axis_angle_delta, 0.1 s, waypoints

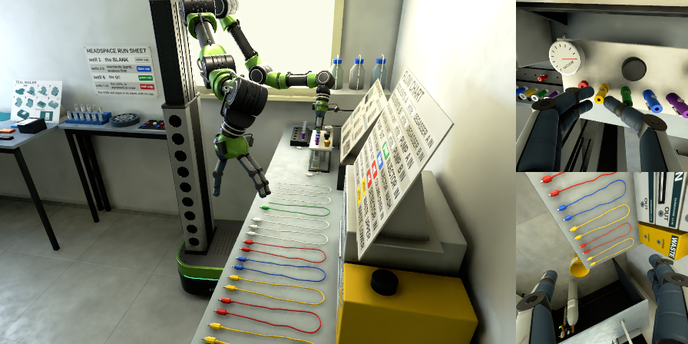R 341 -878 323, 17 -27 -95, 91 -33 26, 126, tips 0 -75 146, 12 74 147, -12 74 147. L 566 -9 165, -7 17 -98, -11 -98 -16, 13, tips 0 11 141, 12 -19 145, -12 -20 147. Base. Camera 499 -1583 757, -13 87 -47, 99 13 -3

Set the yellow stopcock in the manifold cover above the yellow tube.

right position: 0.1 0.0 -0.1
left position: 0.0 -0.2 -0.1; rotation: -0.01 0.10 -1.00 0.3; gripper: 1.6; thumb: 0.0 0.4 0.2; index: 0.0 0.0 0.0; middle: 0.0 0.0 0.0
base: 0.0 0.0 0.0
